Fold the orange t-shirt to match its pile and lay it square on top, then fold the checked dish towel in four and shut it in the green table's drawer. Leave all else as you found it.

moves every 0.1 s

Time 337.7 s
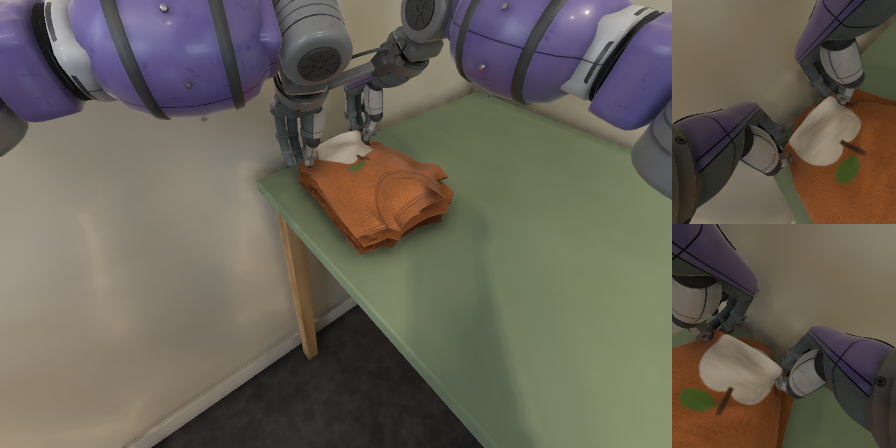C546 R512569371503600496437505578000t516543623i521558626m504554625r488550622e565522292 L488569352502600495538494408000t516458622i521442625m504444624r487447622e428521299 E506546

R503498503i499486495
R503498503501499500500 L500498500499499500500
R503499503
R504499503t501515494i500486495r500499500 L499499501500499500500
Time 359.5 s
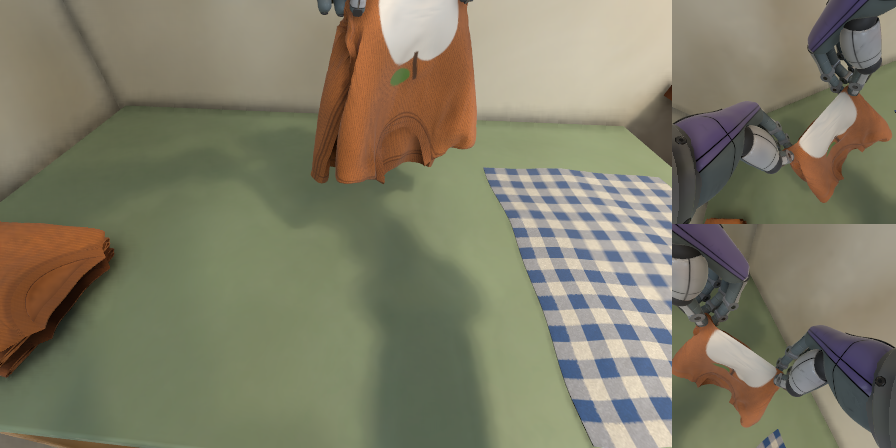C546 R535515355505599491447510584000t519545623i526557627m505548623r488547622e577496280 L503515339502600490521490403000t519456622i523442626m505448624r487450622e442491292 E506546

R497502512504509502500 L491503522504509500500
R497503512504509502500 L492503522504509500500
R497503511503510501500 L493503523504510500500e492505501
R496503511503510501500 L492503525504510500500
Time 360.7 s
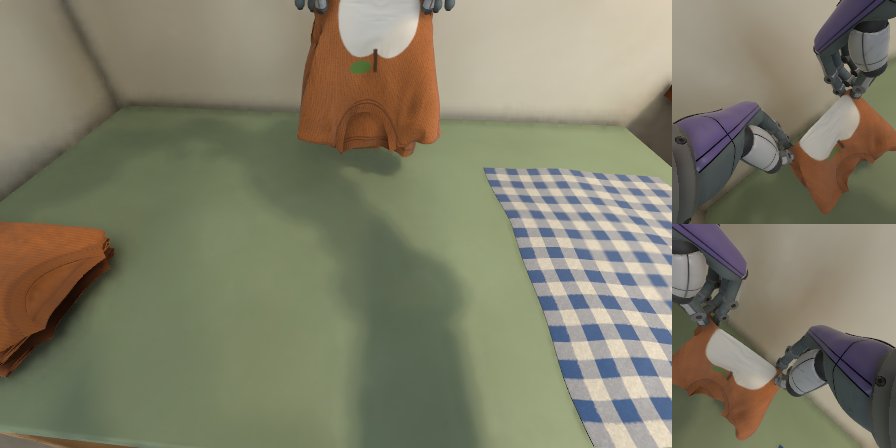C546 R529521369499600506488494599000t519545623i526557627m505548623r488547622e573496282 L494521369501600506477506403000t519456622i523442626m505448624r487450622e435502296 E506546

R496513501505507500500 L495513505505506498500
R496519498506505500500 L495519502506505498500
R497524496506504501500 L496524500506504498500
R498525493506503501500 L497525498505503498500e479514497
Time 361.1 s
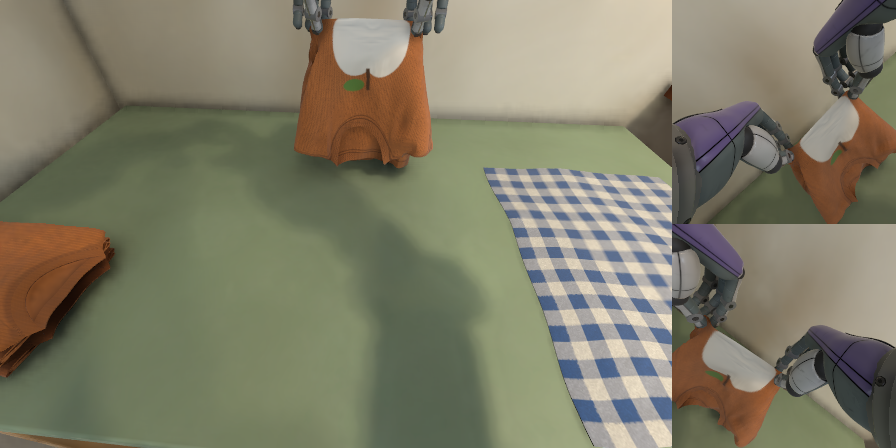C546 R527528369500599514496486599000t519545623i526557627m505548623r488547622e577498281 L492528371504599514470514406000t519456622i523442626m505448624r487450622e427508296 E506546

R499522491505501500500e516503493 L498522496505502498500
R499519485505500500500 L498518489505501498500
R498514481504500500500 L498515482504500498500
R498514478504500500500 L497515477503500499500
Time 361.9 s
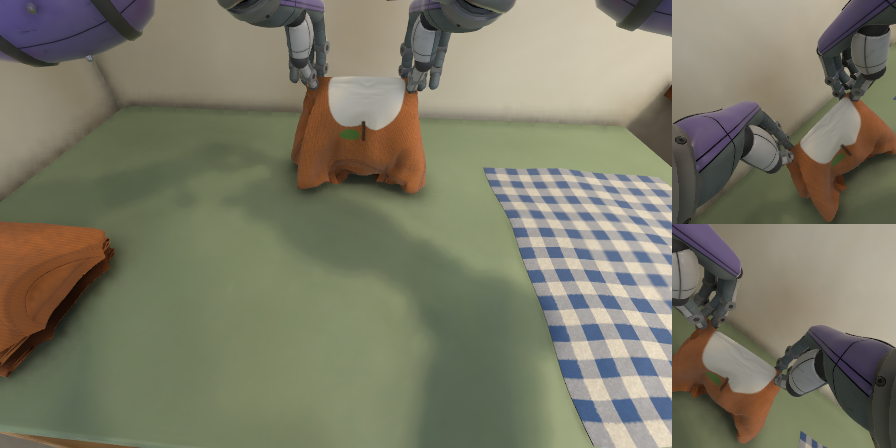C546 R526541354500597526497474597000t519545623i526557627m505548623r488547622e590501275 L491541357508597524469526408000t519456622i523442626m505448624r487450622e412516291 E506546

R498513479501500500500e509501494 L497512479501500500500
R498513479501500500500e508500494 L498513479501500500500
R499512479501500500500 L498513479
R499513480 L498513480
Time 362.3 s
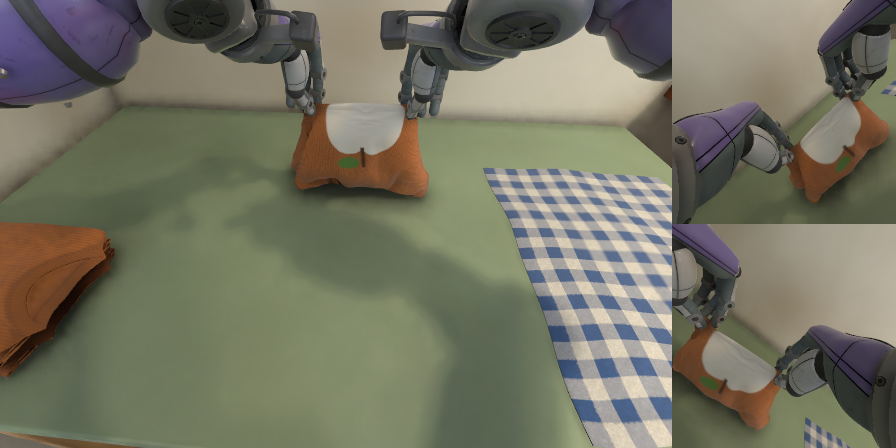C546 R525547346500596528497472596000t519545623i526557627m505548623r488547622e594502273 L490547349509596526469528409000t519456622i523442626m505448624r487450622e407518288 E506546

R498514480500500500500 L498513480500500500500e493503495
R498515480 L498515481e493503495
R498515481 L498515481e493503495
R499516482 L498516482
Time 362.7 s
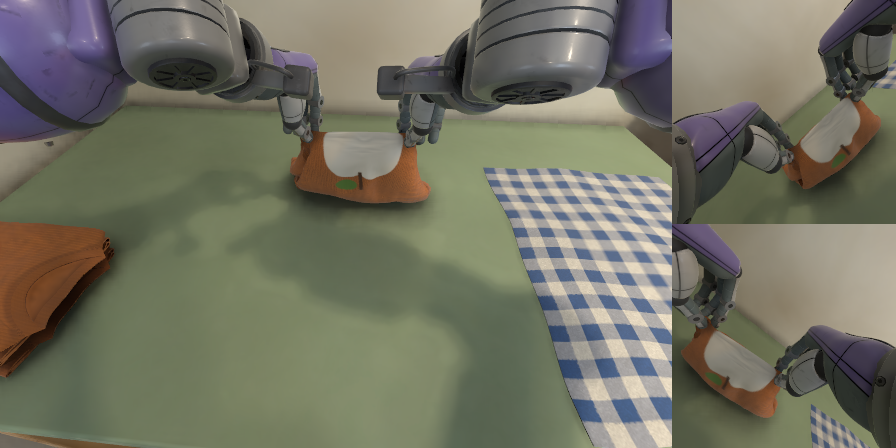C546 R525553337499596528497472596000t519545623i526557627m505548623r488547622e596504272 L489553340509596526469528409000t519456622i523442626m505448624r487450622e404520286 E506546

R499516483 L499516483499500500500
R499518483499500500500 L499518482
R498518483 L498518483
R498517483499500500500e501505501 L498518484499500501500
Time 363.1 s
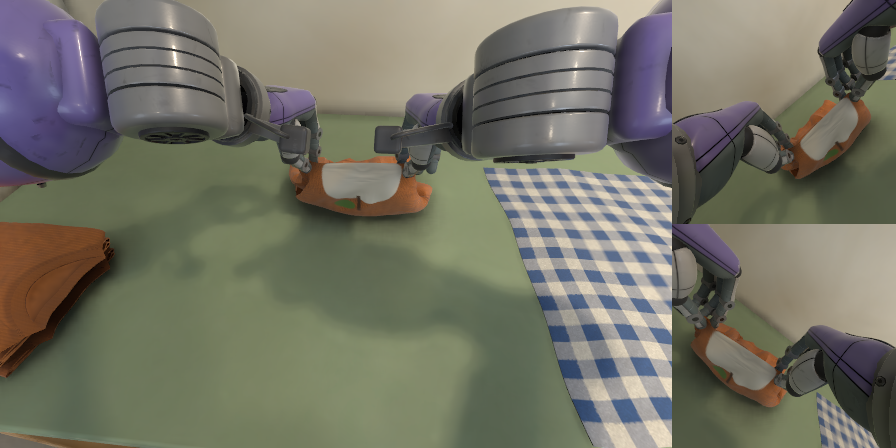C546 R524559331499596527497473596000t519545623i526557627m505548623r488547622e597507272 L489559334509596526470527409000t519456622i523442626m505448624r487450622e402523285 E506546

R499518484498500500500e500504501 L498518484
R499519485e500505502 L499518484498500500500
R499519485498500500500 L499518485498500500500
R499519485498500500500 L499520486498500501500
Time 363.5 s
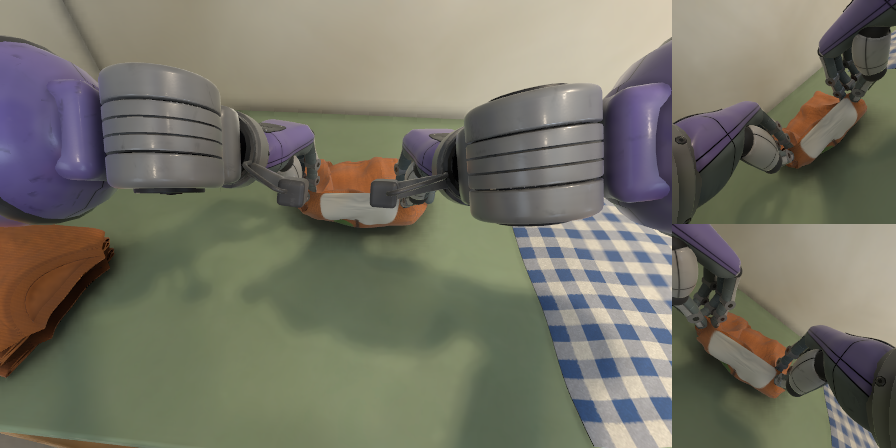C546 R524566325499597526497474597000t519545623i526557627m505548623r488547622e597509273 L488566327508597524470526408000t519456622i523442626m505448624r487450622e401527284 E506546

R499520486498500500500 L498520487498500501500
R499519488498500500500 L499519488497500501500
R498517489497500500500 L499517489
R499513492 L499513491498500501500
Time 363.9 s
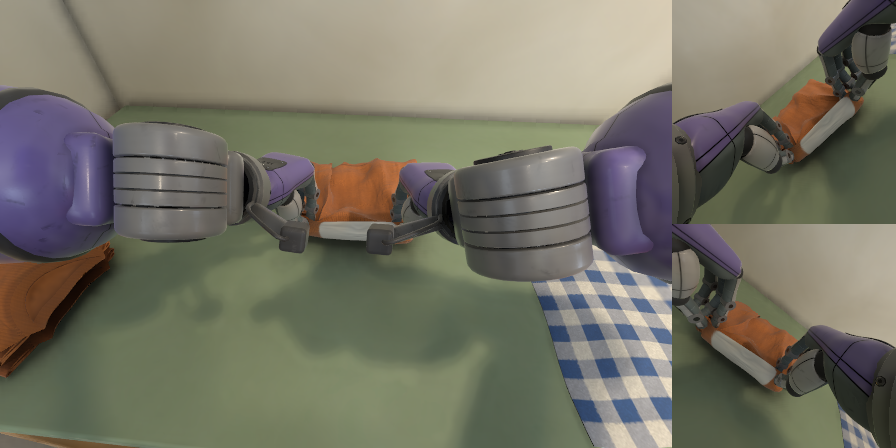C546 R523575318499597522498478597000t519545623i526557627m505548623r488547622e597514274 L488575321507598521469522407000t519456622i523442626m505448624r487450622e400531284 E506546

R500510494 L499510494e500501500
R500505497499500500500 L500505497
hold
R500500500
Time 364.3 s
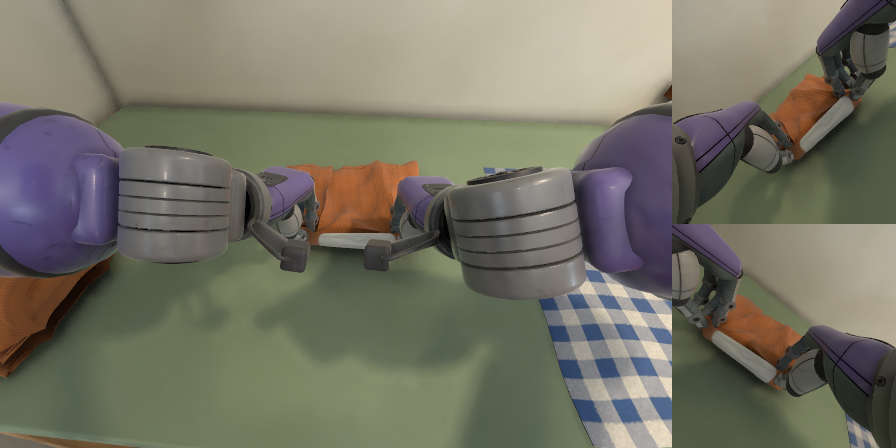C546 R523577317499598521498479598000t519545623i526557627m505548623r488547622e597515275 L487577320506598520469521407000t519456622i523442626m505448624r487450622e401531284 E506546

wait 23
R500501499t500522489 L499501499t500479490m500505498
R500502499t499515493i495484493m500500499r500502500 L499502499t499485494i497515495m500503499r500498500
R500502498t497503499i495491497m500504501r500506500 L499502498t497498499i497507497m500498500r500494500
R500502498t497490501i496501498m499511502r500509500 L500502498t497509501i498499499m500493501r500492500
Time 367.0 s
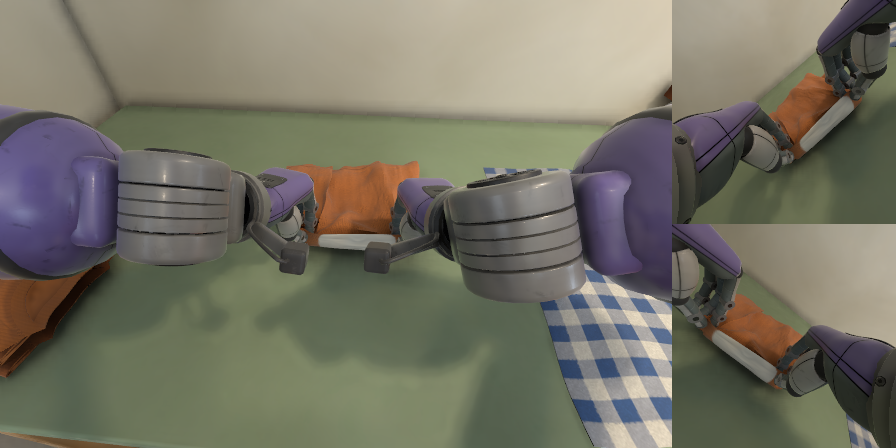C546 R523578316499598521498479598000t518545623i524558627m505550623r488550622e597516275 L487578319506598520469521407000t518456623i522442626m504447624r487448621e400531284 E506546

R500502498t497492502i497498499m499508502e500497500 L499502498t497508502i499501499m500495501
R500501498t498487502i498504499m499512502r500508500 L499502498t497513501i499495499m500491501r500492500
R500500498t499495501i499503500m500505501r500505500 L499501498t499506501i500497500m500496501r500496500
R500500497t500493500i500507500m500507500r500508500 L500500497t500507500i500494500m500494500r500493500
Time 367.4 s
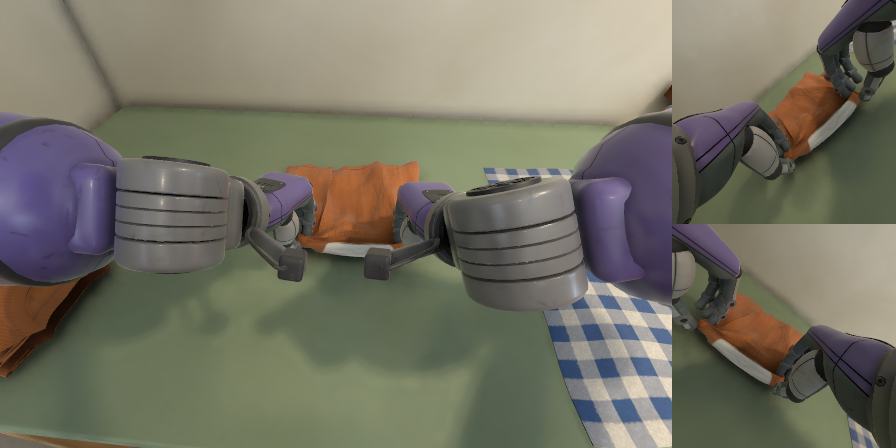C546 R523578315499598521498479598014t514532625i521560625m504562626r488560621e597515275 L487579318506598520469521407015t515468624i521439625m504438625r487439621e400532283 E506546

R500500497t501500500i500502500m501500500r500503500 L500499497t500502500i500497500m500498500r500497500
R500499497t500495500i500506500m500505500r500506500 L499499497t500505500i500494500m500495500r500494500
R500499497t500498500i500502500m500501500r500502500 L499499497t500502500i500498500m500498500r500498500
R500498498t500494500i500506500m500506500r500506500 L499498498t500505500i500495500m500495500r500495500
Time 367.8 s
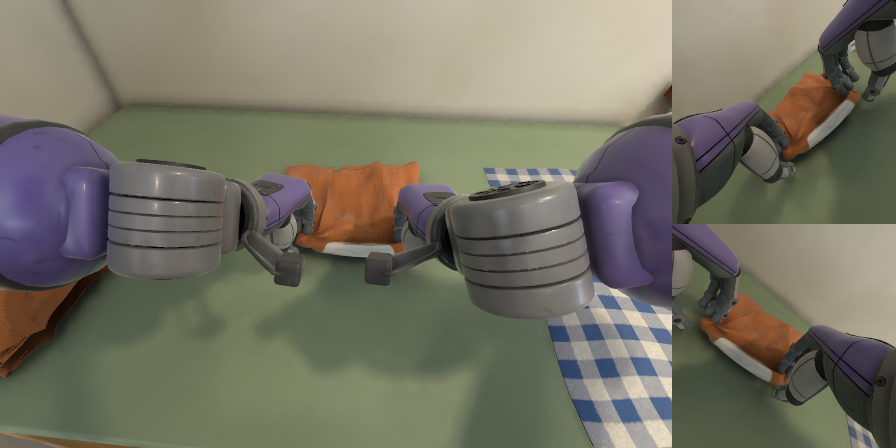C546 R523578314499598521498479598022t515528625i521566625m504566625r488566622e597515275 L487578317506598520469521407024t515472624i521434625m504434625r487433621e400532283 E506546

R501496499t500499500i500501500m500501500r500501500 L499496499t500502500i500498500m500498500r500498500
R502487500t500495500i500505500m500505500r500505500 L498487500t500505500i500496500m500495500r500496500
R502478500t500498500i500501500m500501500r500501500 L498478500t500503500m500497500r500498500
R503474501t500495500i500504500m500504500r500504500 L497474501t500504500i500497500m500497500r500497500
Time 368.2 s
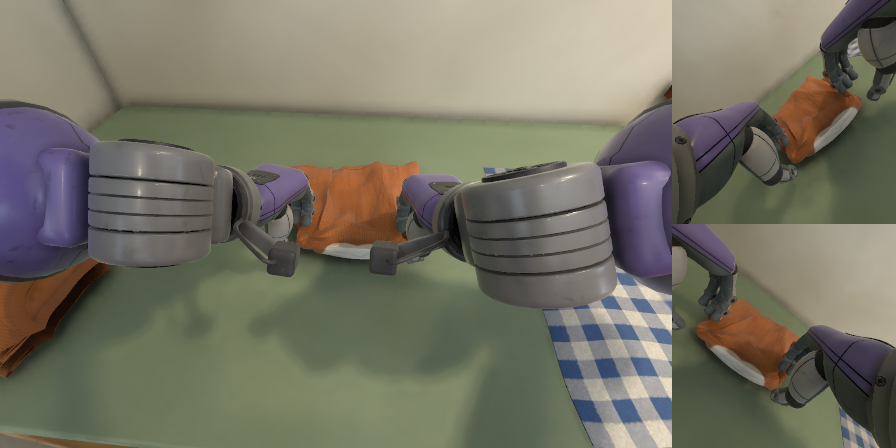C546 R524573314499598521498479598030t515524625i521570625m504570626r488570622e598513273 L486573317507598520469521407032t515477624i521430625m504429625r487429622e399529282 E506546

R504475502t500499500i500501500m500501500r500501500e505483490 L496475503i500498500m500498500r500498500
R506479503t500497500i500503500m500503500r500503500 L495479505i500498500r500498500
R506482505499499500500t500499500i500501500m500501500r500501500 L495483506499501500500m500499500
R507485508t500498500i500502500m500502500r500502500 L494485509m500499500r500499500
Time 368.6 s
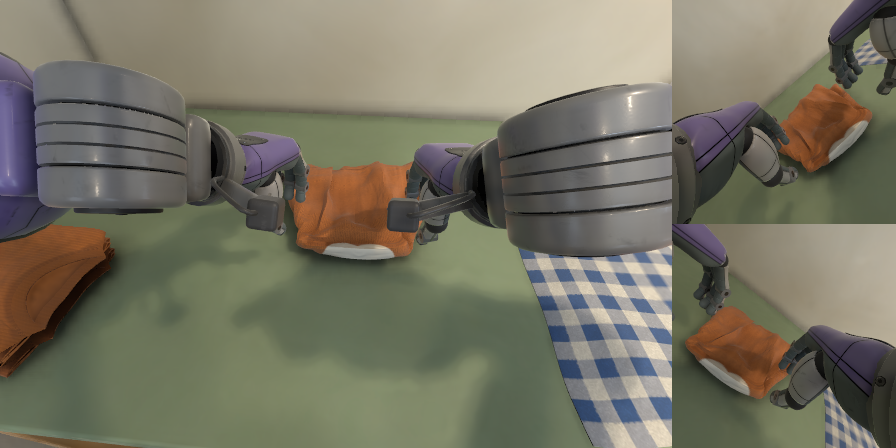C546 R526564315499598520497480598035t514522625i521572626m504572626r488573622e601507269 L484565319507598519469520407037t515479624i521427625m504427625r487427622e397525281 E506546

R509485511498499500500 L493485512498500501500t500501500i500499500m500499500r500499500e495488495
R510487512498498499500 L492486514497500501500
R512487515497497499500t501499500i500501500r500501500 L492487516497500501500
R513488517497497500500 L491488519497500501500
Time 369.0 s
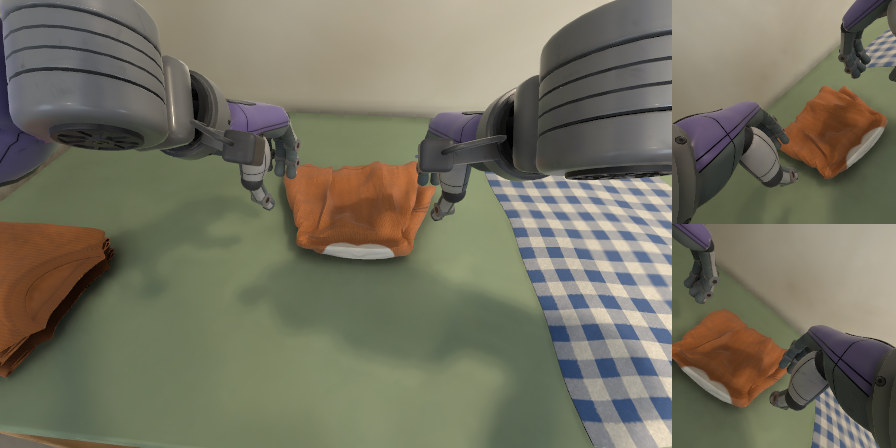C546 R530559320500599517494483598038t515521625i521573626m504573626r488574622e604506265 L481559324506599516468517407038t515480624i521426625m504426625r487426622e396521279 E506546

R515489520496497500500 L489489522497500501500t500501500m500499500r500499500
R516490522495497500500 L488490525496501501500
R516491524495497499500t500499500m500501500 L488491526495501502500
R518492526495496499500 L487492529495501502500
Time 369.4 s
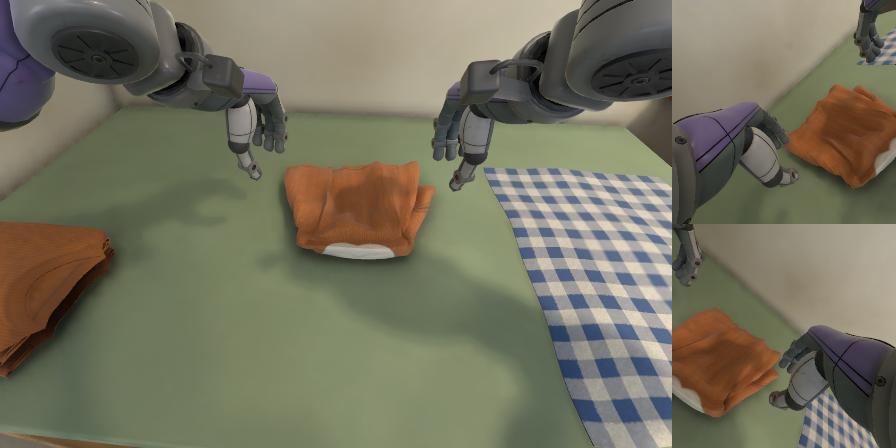C546 R536554329499599510490490599039t515520625i521574626m504574626r487574622e606506263 L476554333504599510467510406039t514480624i521426625m504426625r487425622e396520279 E506546

R519494527495496499500 L487493530495500502500
R519495527495496500500 L487496530495500502500
R516497525495496500500 L488497527496501502500e507496507
R514499521496497499500 L490499523497501501500e507497506
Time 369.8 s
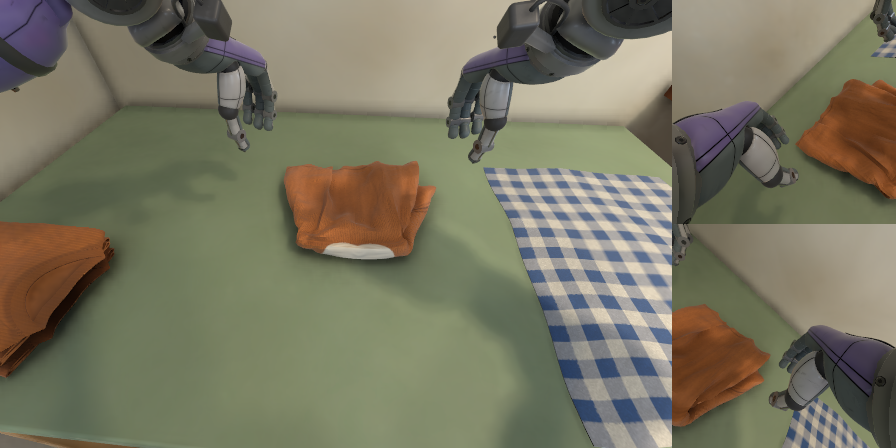C546 R543552339499600502484498599039t515520625i521574626m504574626r487574622e605507264 L471552345501600502466503406039t514480624i521426625m504426625r487425622e399519281 E506546

R510500514498498499500 L493499516498500501500e505497505
R505500507 L496500508
hold
R500499500500500500500 L500500500500500500500
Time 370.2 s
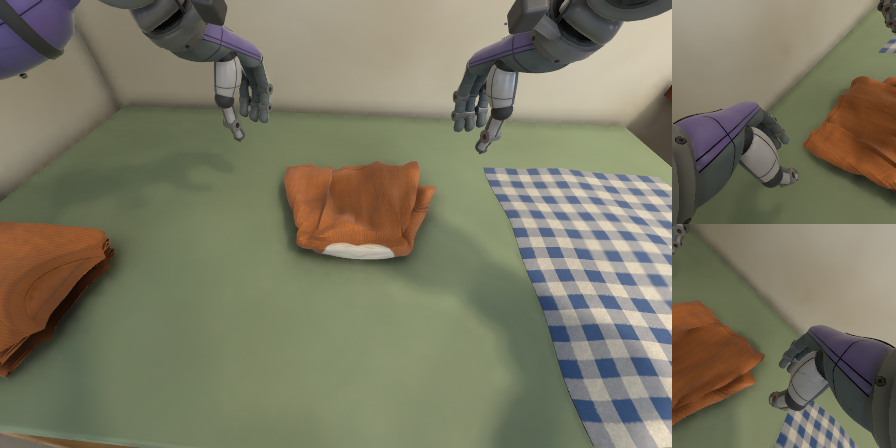C546 R546552343500600500482500598039t515520625i521574626m504574626r487574622e604507265 L469552349500600500466500406039t514480624i521426625m504426625r487425622e400518282 E506546

R500500500
hold
hold
hold
R498502502 L501503502
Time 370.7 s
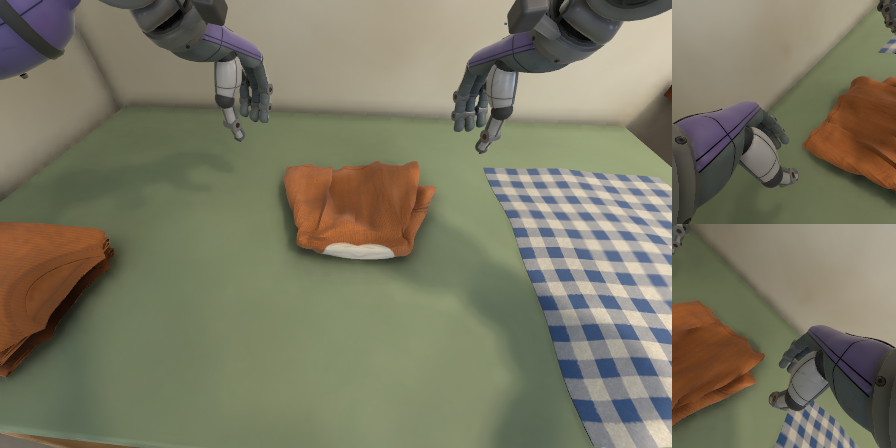C546 R546552343500600500482500598039t515520625i521574626m504574626r487574622e604507266 L469552349500600500466500406039t514480624i521426625m504426625r487425622e400518283 E506546

R496504505500501500500 L502505504500499500500m500501500r500501500
R493508509 L504509506
R492510512500502500500m500499500 L505511507500498500500t501499500
R490512513500502500500 L507513509500498500500
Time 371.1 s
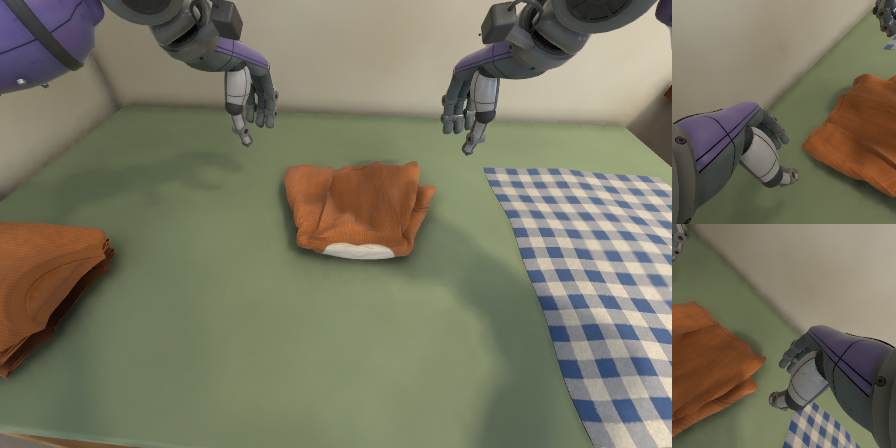C546 R543556347500600500484500599039t515519625i521574626m504574626r487574622e601508269 L470556352500600500468500405039t515480624i521426625m504426625r487426622e402519284 E506546

R489512514500503500500t500501500i500499500r500499500 L508513510500498500500r500501500
R488513515500503500500 L508515510500498500500t500495500i500502500m500501500
R488513516500503500500 L507515511500498500500t500499500
R489514515e485502513 L507514511500498500500t500497500m500501500
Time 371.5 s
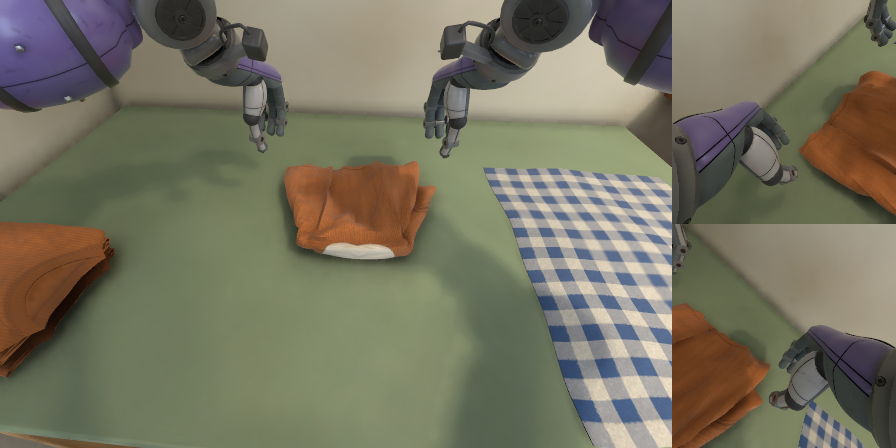C546 R538561353500600500488500599038t515520625i521573626m504573626r488574622e595510275 L473562356500600500470500404035t515477624i521428625m504427625r487427622e405521287 E506546

R489513515501502500500m500499500 L508514510500498500500t500501500i500499500r500501500
R489513515501503500500 L508515510500498500500i500500501
R488513515500503500500 L507515510500498500500i500501500m500501500
R489512514500503500500 L507514510501498500500
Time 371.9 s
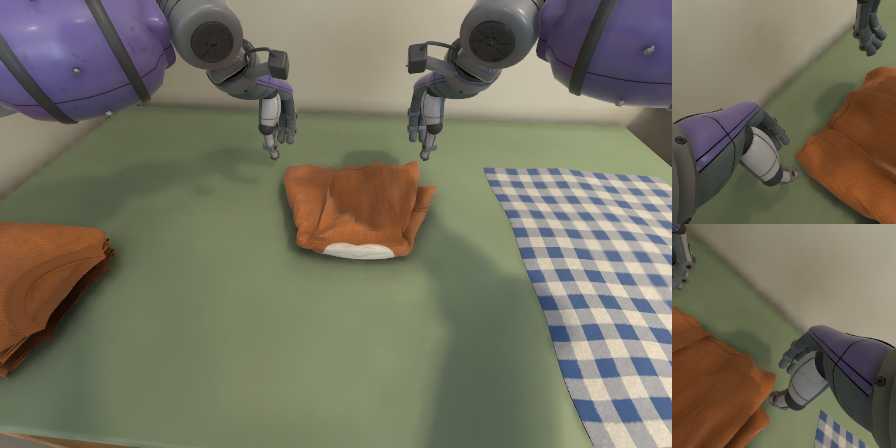C546 R533566359500600500492500600037t515520625i521573626m504573626r488574622e589512280 L476568361500600499473499404035t515478624i521428625m504428625r487428622e410524291 E506546

R490511512t500501500i500499500r500499500 L507512508501498500500
R493508510500502500500 L505509506
R495506507 L503506504500499500500e505499503
R497503503 L501503503
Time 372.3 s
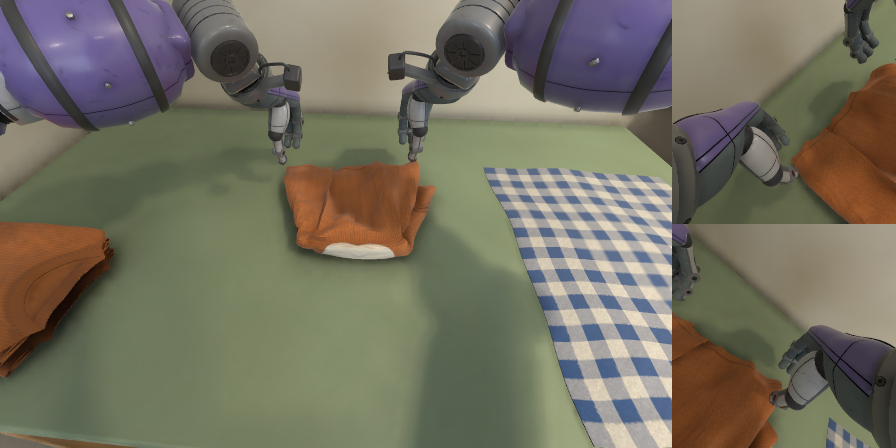C546 R531569363500600499494501600036t515521625i521572626m504573626r488573622e584514283 L478571363500600500475500403034t515478624i521429625m504428625r487428622e413525292 E506546

R499501501
hold
hold
R500502500 L501502500
R500505500 L501504499
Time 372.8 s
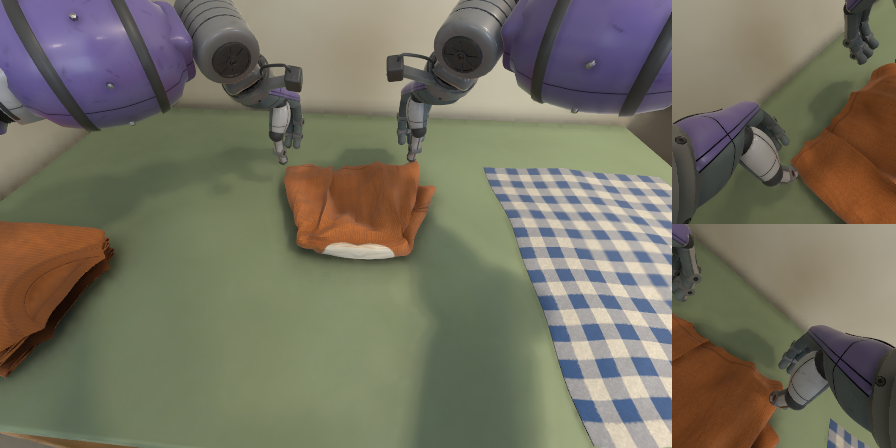C546 R530570363500600500494500600036t515521625i521572626m504573626r488573622e583514284 L479572363500600500475500403034t515478624i521429625m504428625r487428622e413525293 E506546

R500508500 L502506499
R500509501 L502508499
R501511501501500500500 L503510499
R500513501 L503511499
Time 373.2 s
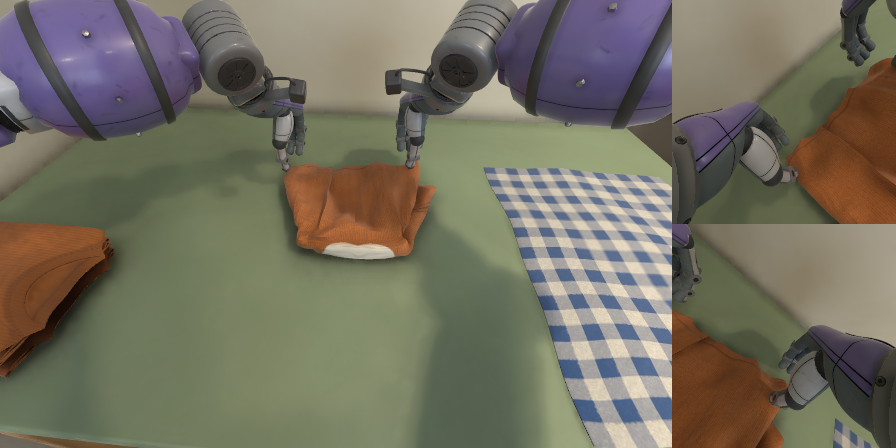C546 R531574363500600500494500600036t515521625i521572626m504573626r488573622e584516284 L480575363500600500475500403034t515478624i521429625m504429625r487428622e413527293 E506546

R500513500 L503510499
R500511501e499503501 L502509499
R500508500e499502501 L502508499
R500506500e501501499 L501506500
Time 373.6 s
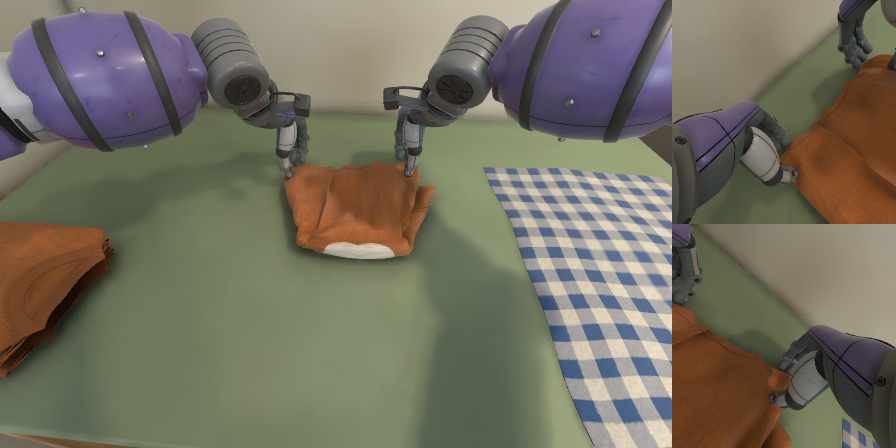C546 R531578364500600500494500600036t515521625i521572626m504573626r488573622e583518284 L480579362500600500475500403034t515478624i521429625m504429625r487428622e414528293 E506546

L501502500
L500501500
hold
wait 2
R500501500 L500501500
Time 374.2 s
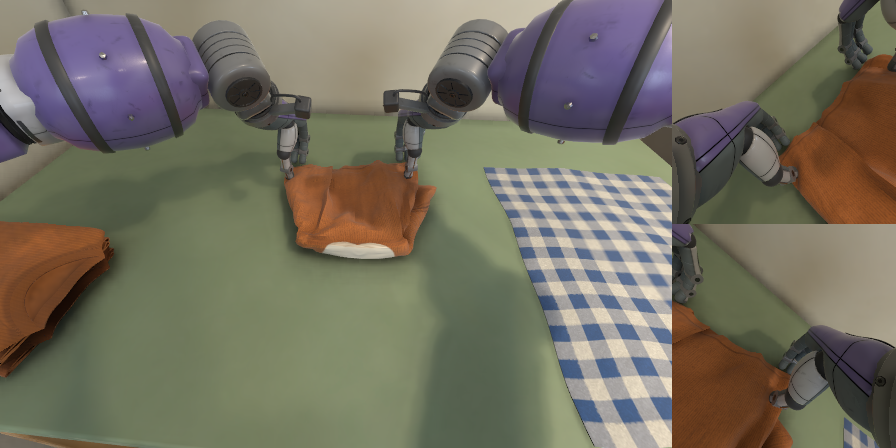C546 R531579364500600500494500600036t515521625i521572626m504573626r488573622e583518284 L481579362500600500475500403034t515478624i521429625m504429625r487428622e414529293 E506546

R500504500 L500504500
R500507500 L500507500
R500509501 L500509500
R500508501 L500509500
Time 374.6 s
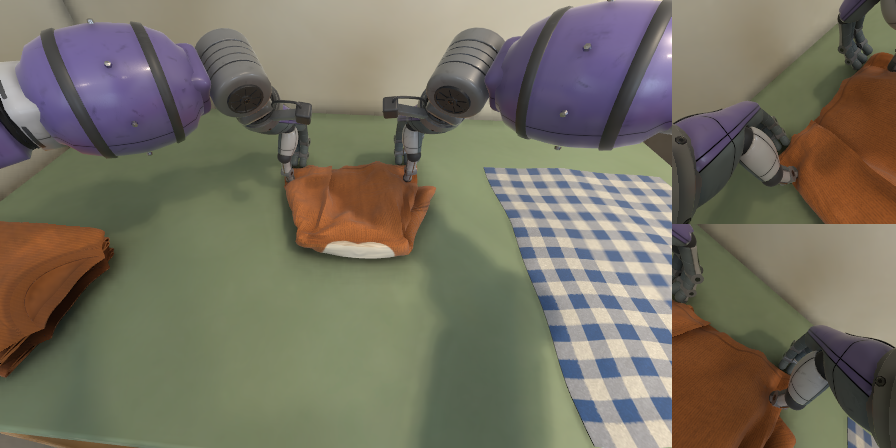C546 R531581364500600500494500600036t515521625i521572626m504573626r488573622e583519285 L481581362500600500475500403034t515478624i521429625m504429625r487428622e414530293 E506546

R500507500 L500507500
R500506500 L500505500
R500505500
hold
hold
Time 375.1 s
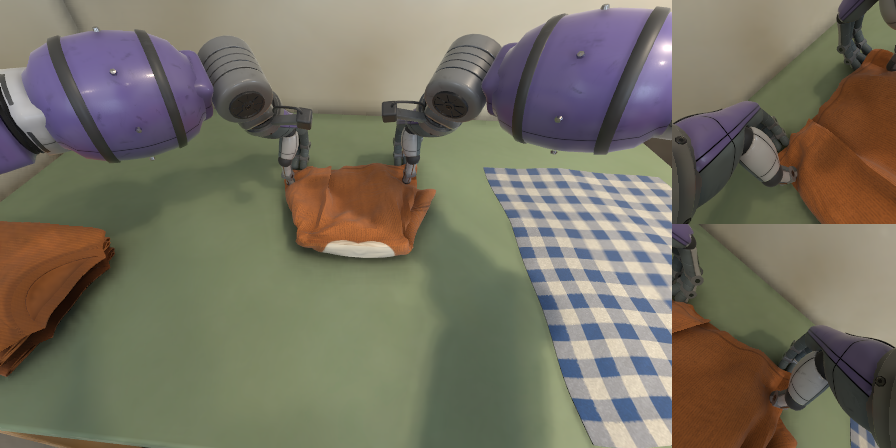C546 R530582364500600500494500600036t515521625i521572626m504573626r488573622e583520285 L481582363500600500475500403034t515478624i521429625m504429625r487428622e414531294 E506546

hold
Rt500500499
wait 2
Rt500501500
hold
Rt500501501 Lt500500501
Ri500498500m500498500r500498500 Lt500498500i500501500m500502500r500502500
Rt500503500i500497499m500498499r500495500 Lt501493499i500504500r500506500
Rt501513498i500492499m500495499r500493500 L499504501t502484496i500509498m500505498r500506500
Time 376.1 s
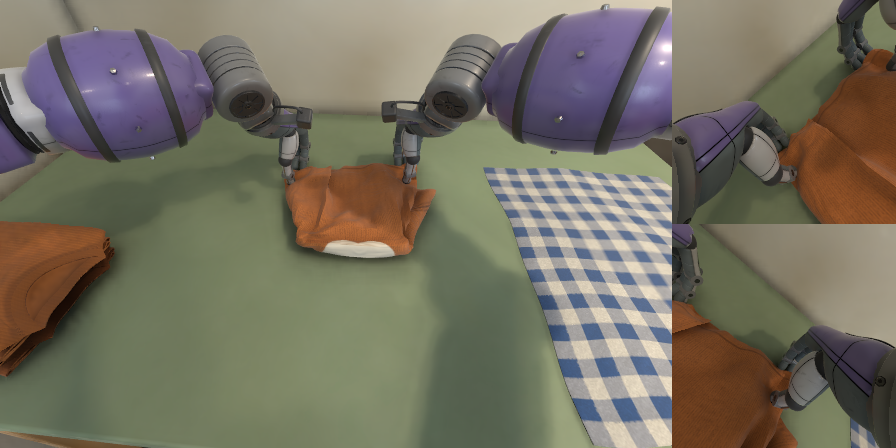C546 R530582364500600500494500600033t515522624i521569625m504571625r488569622e583520285 L481583362500600500475500403029t515475624i521432625m504430625r487432622e414531294 E506546

Rt502519495i500489497m500494498 Lt502480495i500510497m500506498r500505500
Rt502519495i500490498m500494499r500496500 L500503501t501485496r500503500
Ri500493498m500495499r500497500 L500502500t500494499i500504500m500503500r500503500
Rt500501501i500498500m500497500r500496500 L500502500t500501501i500501501r500503500
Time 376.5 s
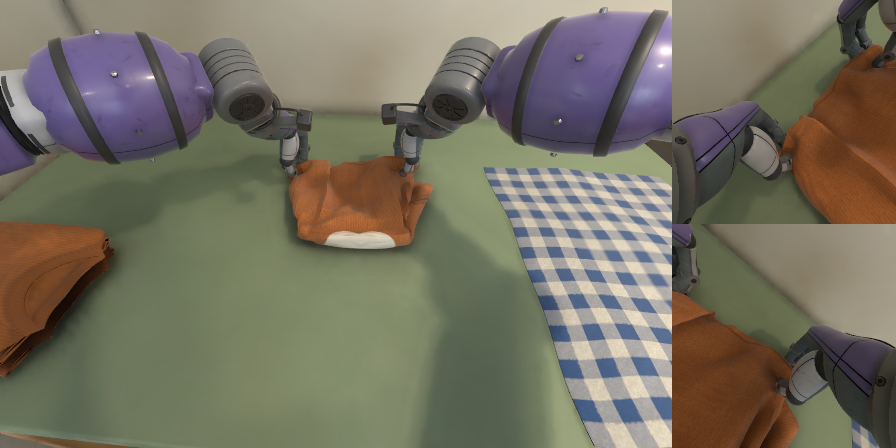C546 R531583364500600500494500600005t517541620i521558623m504563624r488564622e583520285 L481583362500600500475500403007t516460620i521439623m504436624r487436622e414531293 E506546

R500502500t499495502i500501501r500496500 Lt500504502i500499501m500500501r500503500
R500503500t499493503i500502502m500500501 L500503500t499505502m500501501r500503500
R500504500t499493503m500500501r500497500 L500504500t499506502i500498501r500503500
Rt499492503i500501501 Lt499507502m500500501
Rm500499500r500498500
Rm500499500r500498500 Li500498501
R501505500t499492502i500501500m500501500r500501500 Lt500506502m500499501r500499500
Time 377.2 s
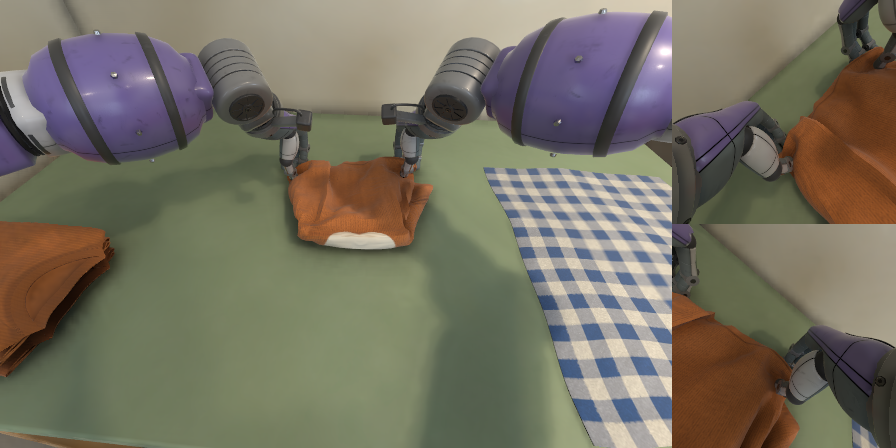C546 R530583364500600501494499600008t516539621i521561625m504562625r488558622e583520285 L481583363500600501475501403011t515464622i521439624m504437625r487441622e414531293 E506546

Rt499490503i500504500m500503500r500506500 Lt500508502i500496501m500498500r500495500
Rt499489503i500505500m500504500r500509500 Lt500508502i500495501m500497500r500493500
Rt499488503i500504500 Lt500509502
R500505499t499487503r500504500 L500504500t500509503i500496501
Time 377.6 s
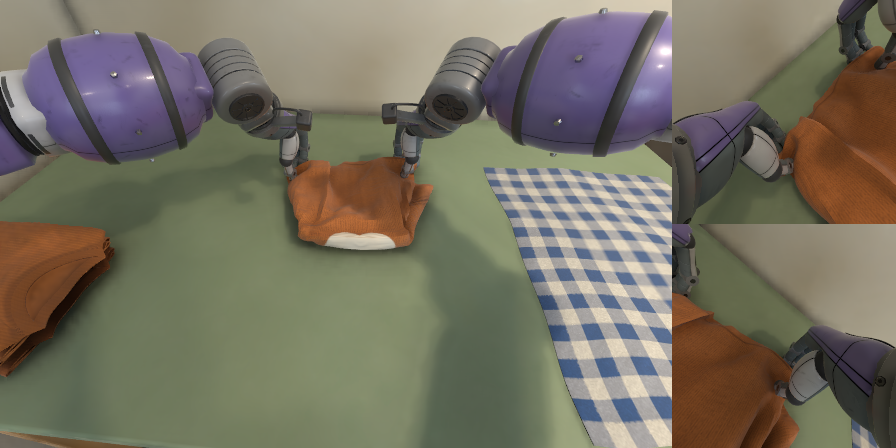C546 R531582364500600501494499600015t516536622i521566625m504566625r488566622e583520285 L481583363500600500475501403016t515466623i521436625m504434625r487434622e414531293 E506546

Rt499491503m500501501r500499500 Lt500506502i500499501m500501501r500501500
R500505499t500498501i500498500m500499500r500495500 Lt500500501i500502500r500506500
Rt500504499i500496499m500498499 Lt501495499i500505499m500502500
R501505499t501508498i500494499m500497499 Lt501494499i500506499m500502499r500505500
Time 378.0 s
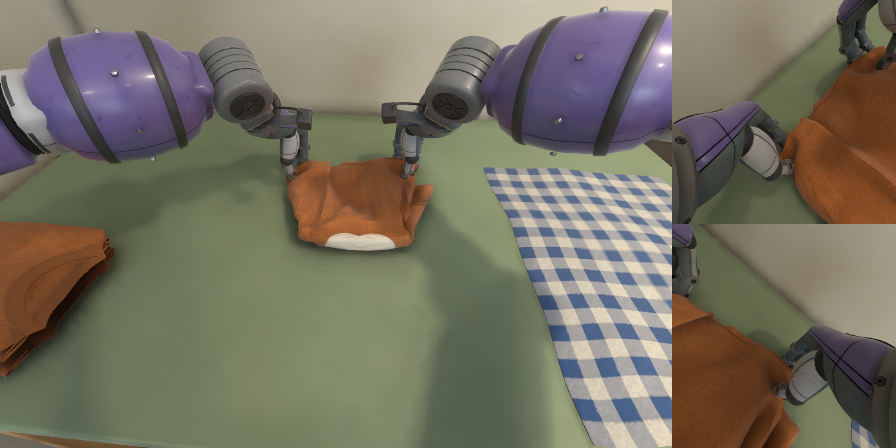C546 R530582364500600501494499600015t515535622i521564625m504566625r488563622e583520285 L481583363500600500475500403015t515467623i521437625m504435626r487438622e414531294 E506546

R501504500t501509498i500495499m500497499 Lt501494499i500504499m500502499
Rt502514496i500492498m500496499 Lt501495499i500503499m500502499
R500504501t501513495i500492497m500495499r500499500 Lt501494499i500503499m500502500r500501500
Rt501511496i499492498m500495499r500498500 Lt501490497i499506498m500504499r500501500
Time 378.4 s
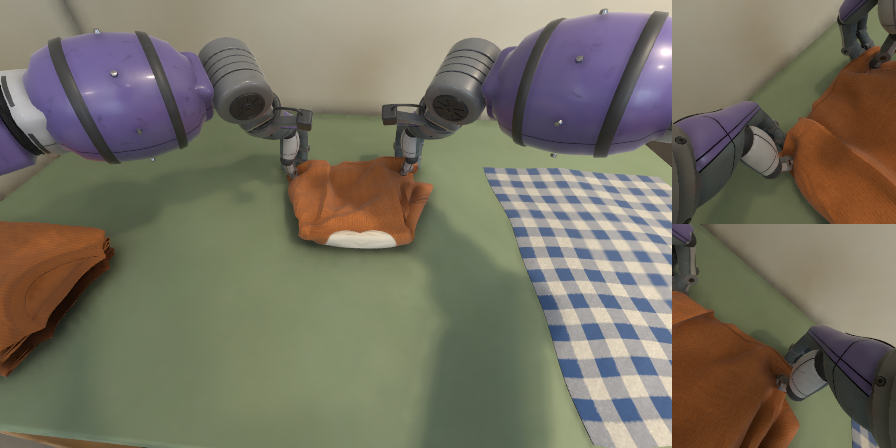C546 R531583364500600501494499600000t516545620i521559623m504561624r488562622e583520285 L481583363500600500475500403007t516461622i521441624m504438624r487441622e414531293 E506546

Rt501508497i499493498r500497500 Lt501490497r500502500
R500504501t501506498i500494499r500497500 Lt501493498
Lt501494498i500506499m500502500r500502500
Rt501506498r500498500 Lt501491497i500507498
R500504500t501509497i499493497m500497499 Lt501488495i500509497m500503499
Rt501513495i499490496m500496499 Lt502485493i500511496m500504498r500501500
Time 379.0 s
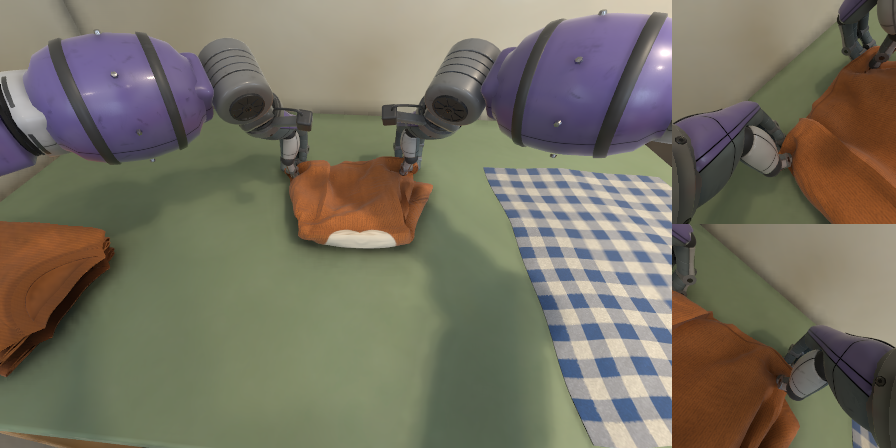C546 R531583364500600501494499600000t516545621i521558624m504560623r488558622e583521285 L481583363500600500475500403001t516458622i521442624m504441624r487444622e414531293 E506546

Rt502513494m501495499r500499500 L499504500t502484493i500512496m500504498
Rt502513494i500489496 Lt502484493
Rr500499500 L500505500m500504499r500501500
Rt502514494i499488496m500495498 Lt502484493i499513495
Ri499488496 Lr500501500
Rr500499500 Lm500504498
Rm500494498 L500504500r500501500
Rt502515493i499487495
Rr500499500 Lt502483493
hold
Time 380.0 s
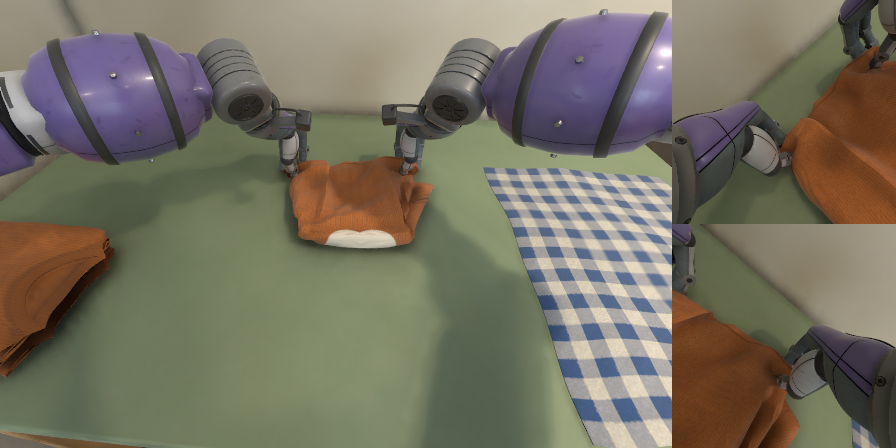C546 R530583364500600501494499600000t516546621i520559625m504558624r488555622e583521285 L481583363500600501475501403000t516456622i522442625m504443624r487446622e414531293 E506546

hold
Li498514495m501505499
Lt502483492
Lr500501500
Li499515495m500505498
hold
R501501500 L499502500t503482492
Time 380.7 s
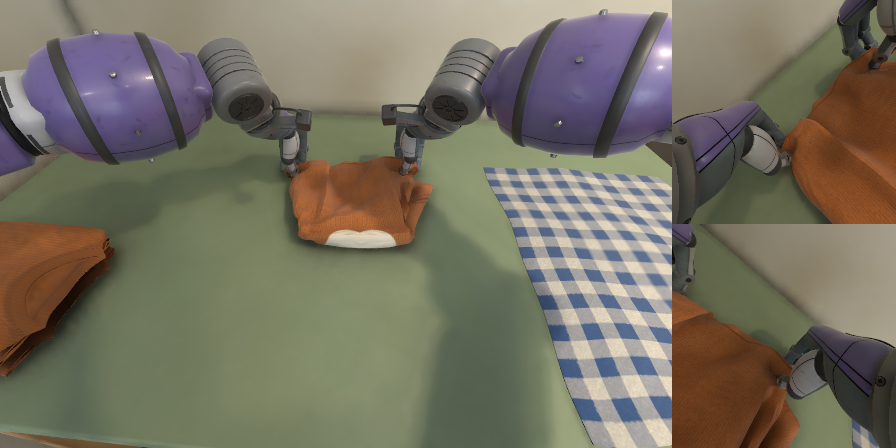C546 R530583364500600501494499600000t516546621i520559625m504558624r488555622e583521285 L481583363501600501475501403000t515457622i520442625m504444624r487447622e414531293 E506546

R500497500 L499498500t503481492i500515494r500501500
R500491499 L498492500
R500485498 L498486499499501501500
R500482497 L498482498t502481491i499516494m501506498
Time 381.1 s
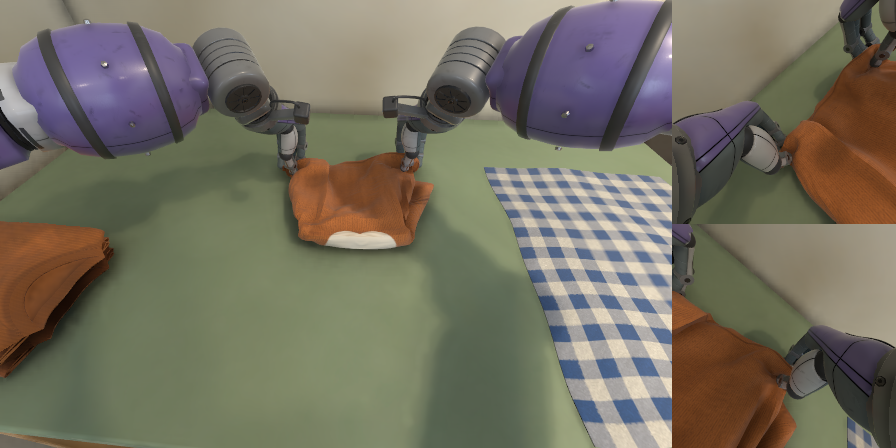C546 R531579363500600500494500600000t516546621i520559625m504557624r488555622e584519284 L480580362500600500475499403000t516457622i521442626m504444624r487448622e413529293 E506546

R500480496499500500500 L499480498
R500479496 L498480498r500501500
R500479495e502487497 L497480497t502480491m500506497
R500480495e501486496 L497481496
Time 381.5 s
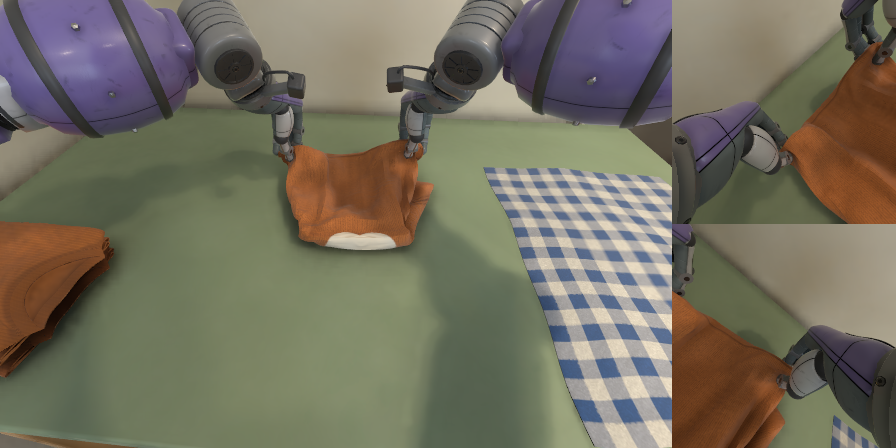C546 R530571361500600500494500600000t516546621i520559625m504557624r488555622e585515283 L479572361499600499474499403000t516457623i521443626m505444625r487449622e412526292 E506546

R499481494 L497480496
R499482493 L496481495
R499481492 L496481494
R499480491 L496481493e494488495
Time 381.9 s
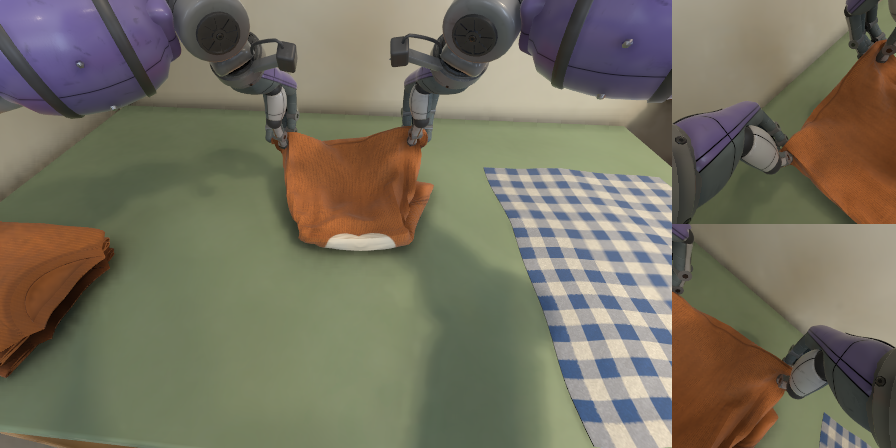C546 R530563359500600500494500600000t516546621i520559625m504557624r488555622e586510281 L478564359499600499474499403000t516457623i521442626m504444625r487449622e411523291 E506546

R499481491 L496481493
R499481490 L496481493
R499483489 L496482492
R499484490 L496483491
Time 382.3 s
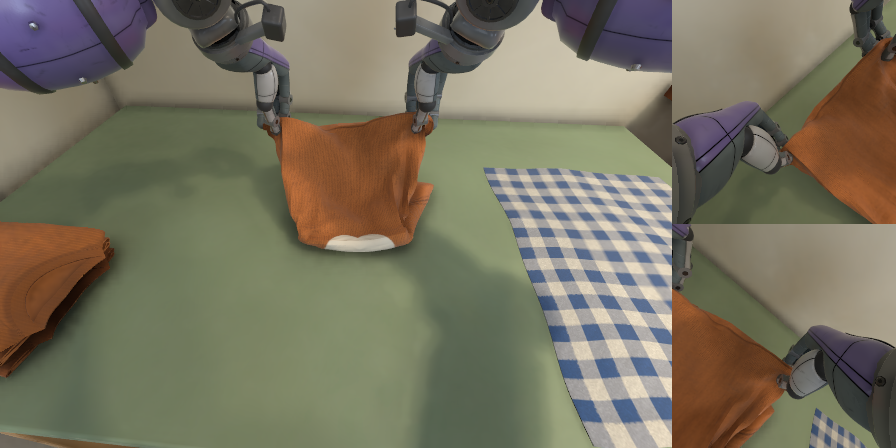C546 R530556355500600500494500600000t516546621i520559625m504557624r488555622e588507279 L476556356499600499474499403000t516457623i521442626m504444625r487449622e409519289 E506546

R499486490 L496486492
R500488492 L496489493
R500491494 L497492495
L499496498
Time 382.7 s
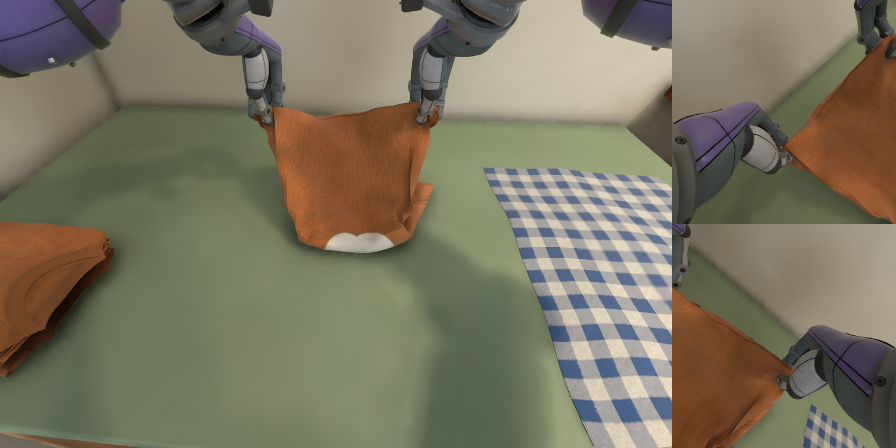C546 R530551351500600500494500600000t516546621i520559625m504557624r488555622e589504277 L475551353499600499474499403000t516457623i521442626m504444625r487449622e407517288 E506546

hold
L500500500
hold
hold
